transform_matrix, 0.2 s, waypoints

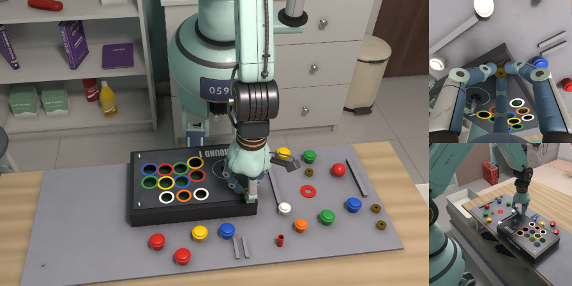R 469 19 856, 0 0 -100, 57 -82 0, 15, tips 0 -15 146, 15 7 146, -12 9 146. Base. Camera 1059 -87 1583, -71 4 -70, 5 100 1
matrix: 0.823 0.569 0.004 0.469 0.569 -0.823 -0.002 0.019 0.002 0.004 -1.000 0.856; gripper: 0.015; thumb: 0.000 -0.015 0.146; index: 0.015 0.007 0.146; middle: -0.012 0.009 0.146
base: 0.000 0.000 0.000

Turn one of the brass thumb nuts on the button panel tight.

matrix: 0.933 0.360 0.003 0.469 0.360 -0.933 -0.003 0.019 0.002 0.004 -1.000 0.857; gripper: 0.000; thumb: 0.000 -0.004 0.141; index: -0.001 0.003 0.138; middle: -0.002 -0.005 0.138
